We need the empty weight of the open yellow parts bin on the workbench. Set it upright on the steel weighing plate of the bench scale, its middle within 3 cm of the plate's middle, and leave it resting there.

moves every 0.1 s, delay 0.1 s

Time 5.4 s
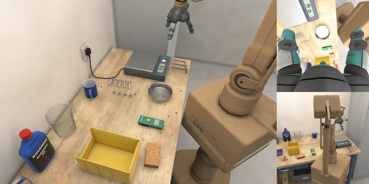C544 R548617483500600500547500412133t500420620i570540620m430540620e614537402

hold
R499500498500501500500t500504500i497498500m503498500
R497501495499503500500t500507500i494496500m506496500
R492504488499505500500t500510500i492495500m508495500
R487506481499506500500t500510499i491495499m509495499
R482508472498506500500t500511499i491495499m509495499
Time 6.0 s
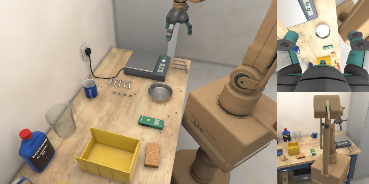C544 R545619479500600499542499409119t500430620i561535620m439535620e614537402

R477510465498507500500t500511499i491495499m509495499
R473512459498507500500t500511500i491495500m509495500
R471514455498507500500t500511500i490494500m510494500
R470514453498508500500t500511500i490494500m510494500
R469514453497508500500t500512500i490494500m510494500
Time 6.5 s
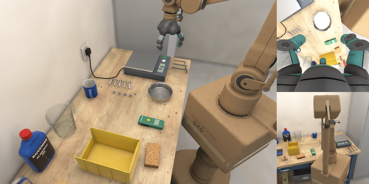C544 R531625458500600496530496405088t500446619i547527620m453527620e614537402

R469514453497508500500t500512500i490494500m510494500
R469514453497509500500t500512500i490494500m510494500
R469514453497509500500t500511500i490494500m510494500
R469514453497509501500t500502499i496498499m504498499
R469514453497509501500t500509497i488493495m512493495
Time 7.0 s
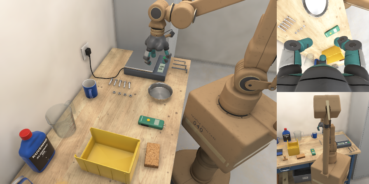C544 R514633432499600492514492401058t500462619i534520619m466520619e608537405

R470514453497509500500t500502500i498499500m502499500
R469514453497509500500t500500501
R469515453497509500500t500505498i492495497m508495497
R469515453497509500500t500500501i501500501m499500501
R469514453498509500500t500502500i498499500m503499500
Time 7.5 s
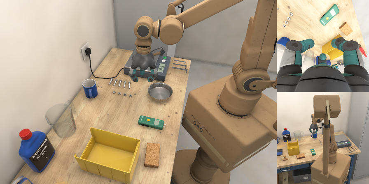C544 R500640410499599489499489401044t500467618i528516618m472516618e594539405

R469515454498508500500t500507497i492495496m508495496
R469516454497508500500t500499501i502501501m498501501
R469518454497508501500
R470521455497508501500
R472524457498507500500
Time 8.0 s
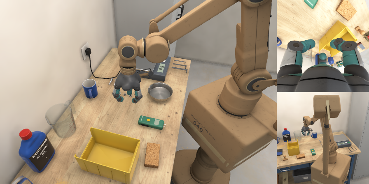C544 R484649387497599486485485402047t500466619i529517619m471517619e577544400

R472527459498507500500
R475528463498507500500t500499500
R479527468498506500500
R484525475498505500500
R488522482499504501500
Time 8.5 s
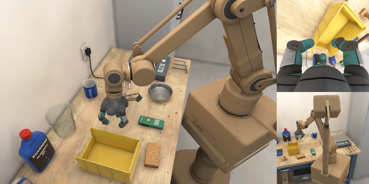C544 R472664368496598483473483405050t500465620i531518619m470518619e561554393

R492516488499503501500
R496510492
R498505496
hold
hold
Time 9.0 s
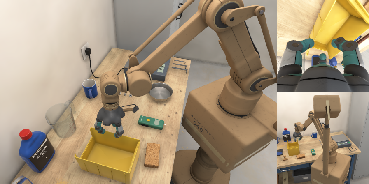C544 R470668365494598483472482406050t500465620i531518619m470518619e557557391

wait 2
R500500501
R501503501
R502508502
R503515503
R503522504t500502500i499499500m501499500
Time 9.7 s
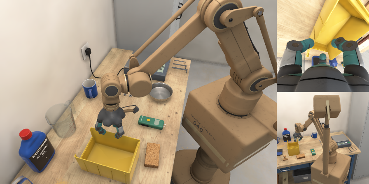C544 R470672366494598483472482406050t500465620i531518619m470518619e556558391

R503529504500500499500t500505500i496498500m504498500
R502532503t500508500i493496500m507496500
R501531502t500511500i491495500m509495500
R501528502t500512500i490494500m511494501
R501522502t500506500i489494503m511494503
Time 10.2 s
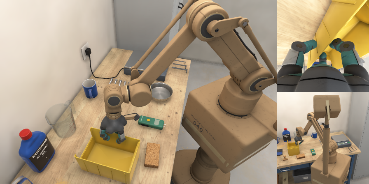C544 R471687367495598482472482406031t500476620i523513620m477513620e548566390

R501518502t500505500i494497502m506497501
R501512502t500504500i494497501m506497501
R500507501t500503499i494496497m506496497
R500503501t500506497i489494495m511494495
Rt500501500i498499500m502499499
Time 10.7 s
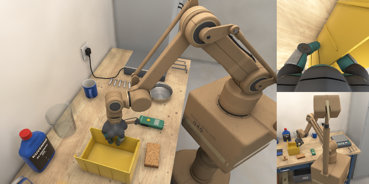C544 R471693368495598483472482406012t500482619i514508622m487508622e544570390

hold
R501499500t500500501i502501501m499501501
Rt500504500i498499499
Rt500505500m499501501
Rm497502501
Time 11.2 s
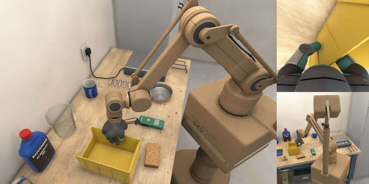C544 R472693368495598483472482406008t500485620i512507621m488507621e545570390

Rt500499499
hold
Rt500501499i502501501m499500500
Rt500510495i492495495m510494494
Rt500518489i482489485m519489484
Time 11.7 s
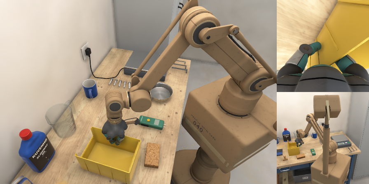C544 R472693368495598483472482406004t500486619i511506621m491505620e545570390

Rt500521484i476486476m524486477
Ri479488478m521488479
Ri481488479m519488480
Ri481488480m519489481
R500496500i481488480
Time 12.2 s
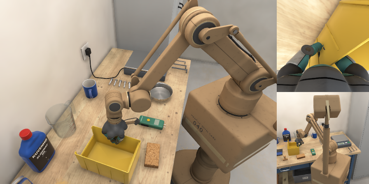C544 R472693368496598483472483406000t500487619i509505619m493504618e544570390

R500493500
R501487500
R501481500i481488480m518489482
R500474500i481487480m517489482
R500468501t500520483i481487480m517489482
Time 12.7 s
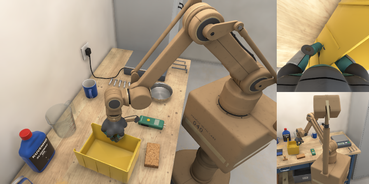C544 R471686368496598483472483406000t500487619i509505619m493504618e548566390

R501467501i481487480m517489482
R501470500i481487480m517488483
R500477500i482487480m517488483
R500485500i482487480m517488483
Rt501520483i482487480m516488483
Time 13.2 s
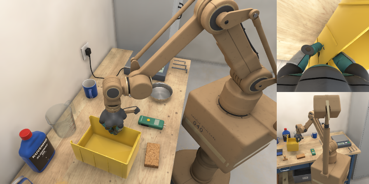C544 R472673368495598483472483406000t500491617i508505619m494504618e555559392

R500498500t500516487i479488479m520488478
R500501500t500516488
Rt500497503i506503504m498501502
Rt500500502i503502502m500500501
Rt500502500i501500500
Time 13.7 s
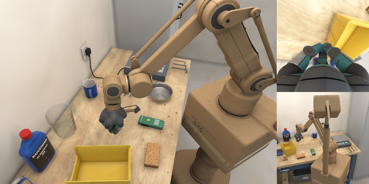C544 R472673368495598483472482406001t500489619i511506621m491505619e555559392

Rt500502499i501500500m497502501
R500497500500498500500t500495500i503502502m495503503
R500493499499495500500t500490501i505503502m493504503
R497489494499492501500t500488500i511506500m490506500
R493486487499490501500t500487500i512507499m487508500
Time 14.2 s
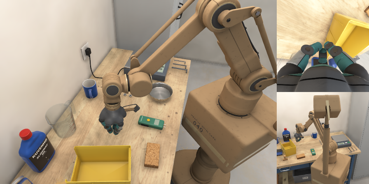C544 R471670366496598481479481404015t500480620i516509621m487508621e556558392

R487489478499489501500t500487500i513507499m486508498
R483494471499488501500t500487500i513507499m483510500
R483498471499489501500t500490500m488507500
R486500474498490501500m493504500
R490500482498492501500i504502500
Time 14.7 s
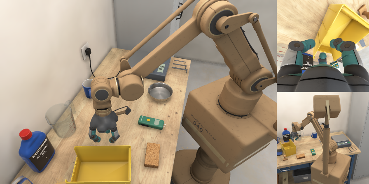C544 R464668354498598479497479402046t500466620i528516620m471517620e552562387

R494499489499494501500
R497499495500496500500
R499500498
hold
hold
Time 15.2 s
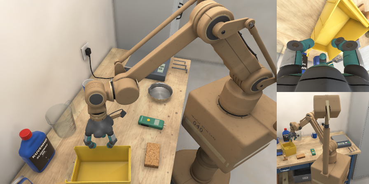C544 R462668351500598479503479402050t500465620i531518620m470517620e551564386

R500503500
R500508500
R499516500
R498523500t500502500i498499500m502499500
R498528500500501501500t500506500i495497500m505497500
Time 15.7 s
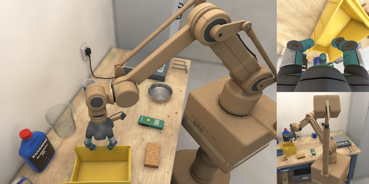C544 R461674351499598478503478402049t500465620i530518620m470517620e548567385

R499531501t500509500i492496500m508495500
R500530501t500511500i490494500m510494500
R500528501t500511500i489494502m511494502
R500523502t500506499i492495502m506496500
R500518502t500506499i494496501m506496501
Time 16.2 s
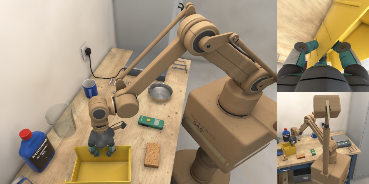C544 R461689351498598478502478402024t500478620i520512623m480511622e542575384

R500511502t500502499i493496499m506496499
R501507501t500505497i490494493m510494494
R501503500t500501500i497498500m503498500
Rt500504498i494496496m506497496
Rt500507496i490494492m510494492
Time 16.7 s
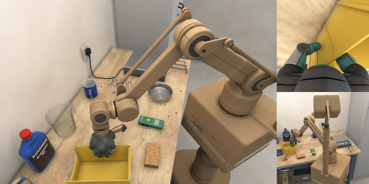C544 R461692352498598478502478402011t500483618i513508622m487507621e540577384

Rt500511493i482490485m517490486
Rt500514489i479488477m520488480
R500499501i481489479
Ri481489480
R500498501
R500495500
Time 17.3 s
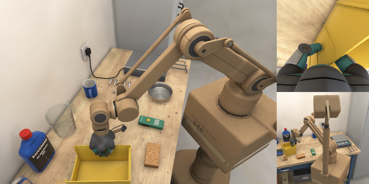C544 R461692352498598478502479402000t500486616i508505618m493504617e540577384

R500490500
R501484500
R501478500
R501471500
R501467501
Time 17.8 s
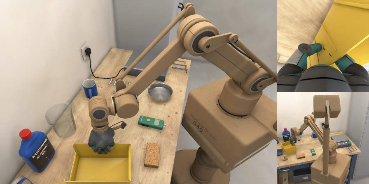C544 R461684352498598479502479402000t500486616i508505618m493504617e544572384

R501467501
R500473500
R500482500
R500490500
hold
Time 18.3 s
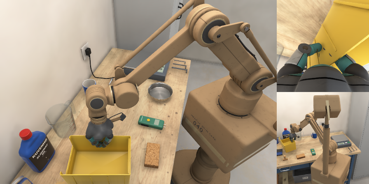C544 R461673352498598479502479402000t500486616i508505618m493504617e549566386

hold
R501498500
hold
R501497502
R501494504
R502490509
R505486516
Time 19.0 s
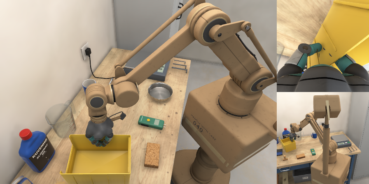C544 R461671353498598479502479402000t500486616i508505618m493504617e550565387

R507485526499501500500
R509485535
R511488544499502499500
R513492551499502499500
R514495555500502500500
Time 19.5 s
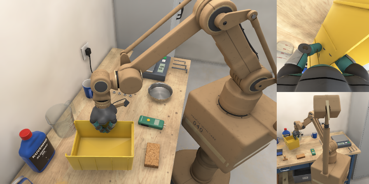C544 R465665369499598479500479402000t500486616i508505618m493504617e556558395

R515497557500502500500
R515498557500502500500
R515499557500503499500
R515499556500503499500
R515499557500503500500
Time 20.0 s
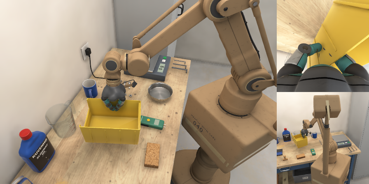C544 R473665398498598479496479402000t500486616i508505618m493504617e561554406

R515499557500503500500
R514499557500503500500
R514498557500503499500
R514498557500503499500
R515499556500503500500
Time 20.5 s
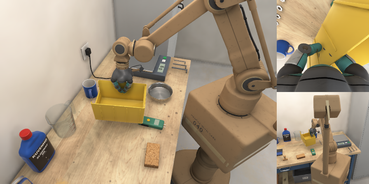C544 R481664430497598480490479403000t500486616i508505618m493504618e564553417

R515499556500503500500
R514499556500503500500
R514499556500503499500
R514499557500503499500
R514499556500503500500
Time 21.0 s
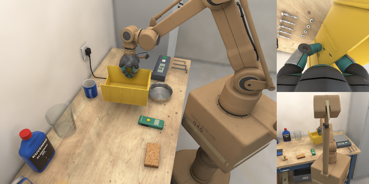C544 R488665456497598480485480403000t500486616i508505618m493504618e566554428

R514498556500503500500
R515498556500503500500
R515499557500503500500
R514499557500503500500
R514499556500503499500
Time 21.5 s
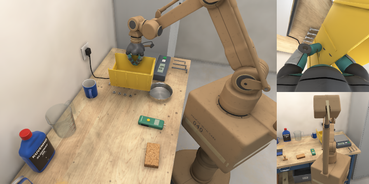C544 R496665488495598481480480404000t500486616i508505618m493504618e568559440

R514499556500503499500
R515499556500503500500
R515499557500503500500
R515499556500503500500
R514499556500503500500
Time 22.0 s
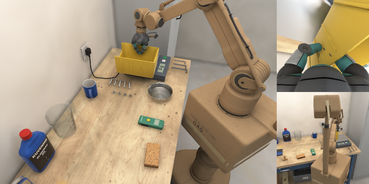C544 R503665514496598481475481405000t500486616i508505618m493504618e569567454

R513500554
R513502550500502500500
R511504544500502500500
R509506537500502500500
R507509529
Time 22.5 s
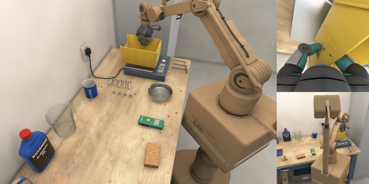C544 R509667541495598482471481406000t500486616i508505618m493504618e570580467

R506510521
R504509514
R502507508
R501504504
hold
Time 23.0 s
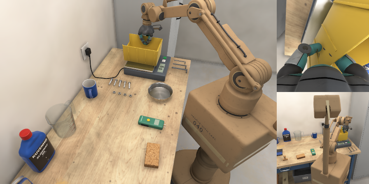C544 R511671548495598482471481406000t500486616i508505618m493504618e569587471

hold
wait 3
R501498499
hold
hold
hold
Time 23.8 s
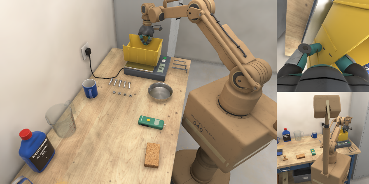C544 R511671548495598482471481406000t500486616i508505618m493504618e570587471

R500499499
R500501499
R500503500
R501504500
R501505500
R501504499
R500504500
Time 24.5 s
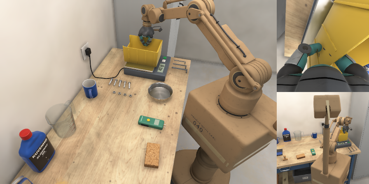C544 R511674548495598482471481406000t500486616i508505618m493504618e569588472

R500504500
R500505500
R500505499
R500499500
hold
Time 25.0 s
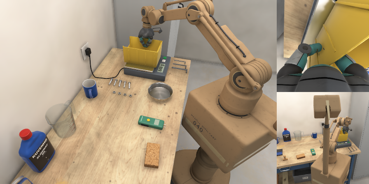C544 R511676548495598482471481406000t500486616i508504618m493504617e569590472

hold
hold
hold
R500499499
hold
